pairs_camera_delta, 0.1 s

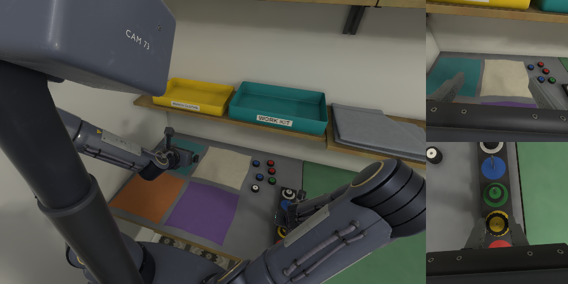R 278 306 820, 15 42 90, 95 21 -25, 37. L -93 28 827, 34 -17 92, 92 24 -30, 110. Base. Camera 819, 1 -78 -62

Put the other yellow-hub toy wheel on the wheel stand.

R: position x=+0 y=+4 z=+4 rotation rx=+0.1 ry=+0.0 rz=+0.0 grip=-9 | L: position x=+0 y=+0 z=+0 rotation rx=+0.1 ry=+0.0 rz=+0.0 | base forward=+0 left=+0 turn_left=+0.0
